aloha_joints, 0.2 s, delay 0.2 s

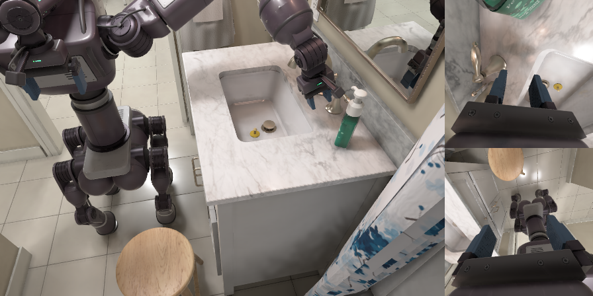R joints 128 34 -62 112 -68 98 -69, 450 89 1146, 0 0 -100, 0 -100 0, 94. L joints 80 130 -95 97 95 -53 -5, 393 781 956, 0 34 -94, 8 -94 -34, 43. Torso joints 141. Camera 1073 372 1539, -67 10 -73, 18 98 -3
[1.400, 2.271, -1.656, 1.687, 1.659, -0.924, -0.095, 0.45, 2.236, 0.588, -1.076, 1.962, -1.194, 1.715, -1.211, 1.00, 0.141]

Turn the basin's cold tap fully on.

[1.405, 2.243, -1.635, 1.480, 1.706, -0.939, -0.328, 0.45, 2.236, 0.588, -1.076, 1.962, -1.194, 1.715, -1.211, 1.00, 0.141]
